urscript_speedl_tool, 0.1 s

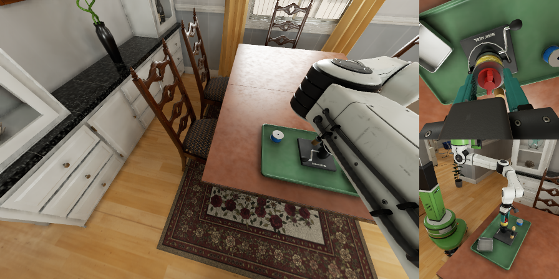R 519 428 323, 0 100 0, -94 0 35, 45. Base. Camera 633, 0 81 58, 100 0 0

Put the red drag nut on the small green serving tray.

speedl(in_tool([0.000, 0.000, 0.000, 0.00, 0.00, 0.90]), a=5)
rq_move(132)
set_base([0.000, 0.000, 0.00])
